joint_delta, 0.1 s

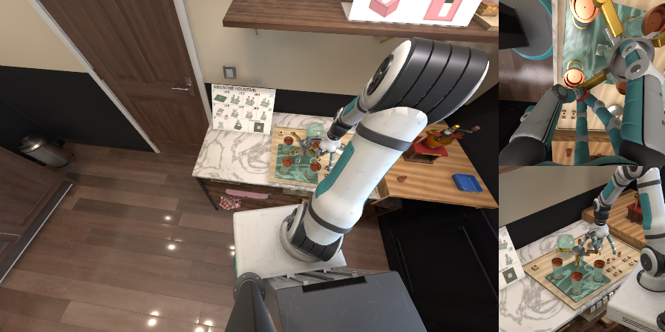R joints 34 22 121 4 35 25, 442 -242 1089, 5 1 -100, 48 -88 1, 4, tips 0 -9 146, 89 -29 145, 6 8 147, -6 8 147, -89 -29 145. Torso joints 862. Base. Camera 8 177 1792, 50 -6 -86, -13 -99 0

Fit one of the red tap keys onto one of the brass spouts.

R500500500500500500496t500503498i500500500m498497498r503496497l500500500 B500500500
